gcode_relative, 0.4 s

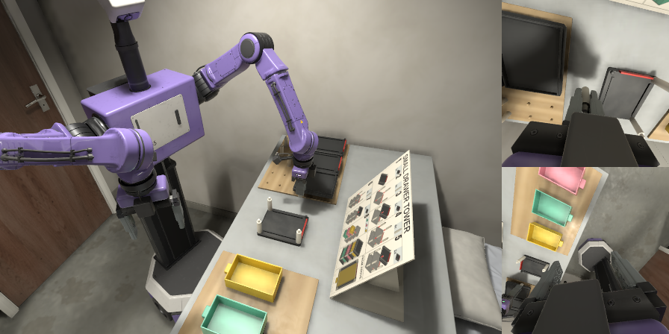R 474 -267 328, 0 0 -100, -58 -82 0, 94. L 529 244 92, 0 0 -100, 33 -94 -1, 16. Base. Camera 941 -434 821, -55 57 -62, 75 65 -7

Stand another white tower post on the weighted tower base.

T2 G91 G1 X31.9 Y-23.5 Z-23.7 A0.0 B0.0 C0.0 S0.0
